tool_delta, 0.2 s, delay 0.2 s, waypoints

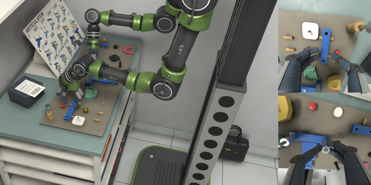R -156 1002 1293, -1 100 9, -6 -10 99, 9, tips 0 -14 145, 12 12 146, -12 13 146. L -229 1013 1000, 0 100 0, -98 0 20, 33, tips 0 26 145, 12 -24 146, -12 -24 147. Base. Camera 1947, 5 68 73, 100 -8 0

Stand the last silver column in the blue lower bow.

R500498519501501500491t500508497i500495498m500492497 L500500500t500500500i500500500m500500500 B499500500
